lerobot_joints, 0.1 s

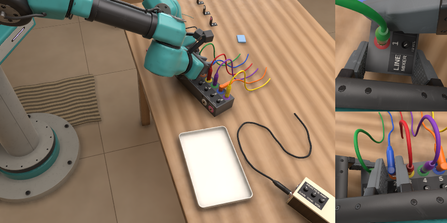R joints -14 68 55 42 25 -77, 865 57 87, 52 65 -56, 78 -63 -1, 17. L joints -8 59 76 18 13 -54, 815 80 38, 52 -43 -74, -64 -77 0, 70. Camera 928 -645 749, -14 60 -79, 96 27 3
{"right_j1.pos": -13.9, "right_j2.pos": 67.7, "right_j3.pos": 54.7, "right_j4.pos": 42.1, "right_j5.pos": 24.6, "right_j6.pos": -76.7, "right_grip.pos": 18, "left_j1.pos": -8.4, "left_j2.pos": 59.2, "left_j3.pos": 76.3, "left_j4.pos": 18.4, "left_j5.pos": 12.8, "left_j6.pos": -53.8, "left_grip.pos": 74}

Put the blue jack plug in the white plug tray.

{"right_j1.pos": -13.9, "right_j2.pos": 67.7, "right_j3.pos": 54.7, "right_j4.pos": 42.1, "right_j5.pos": 24.6, "right_j6.pos": -76.8, "right_grip.pos": 0, "left_j1.pos": -8.1, "left_j2.pos": 60.1, "left_j3.pos": 75.9, "left_j4.pos": 19.4, "left_j5.pos": 12.3, "left_j6.pos": -55.0, "left_grip.pos": 59}
